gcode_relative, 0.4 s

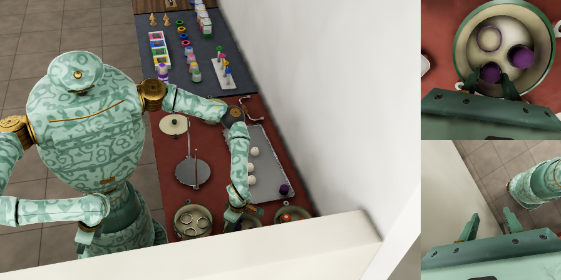R 430 -147 987, -17 -29 -94, -85 52 0, 53. L 492 389 811, 0 1 -100, 46 -89 -1, 46. Base. Camera 1200 -96 2134, -62 32 -71, 45 89 2

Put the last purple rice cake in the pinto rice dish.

T2 G91 G1 X-1.3 Y4.1 Z33.7 A0.0 B0.1 C1.2 S53.5
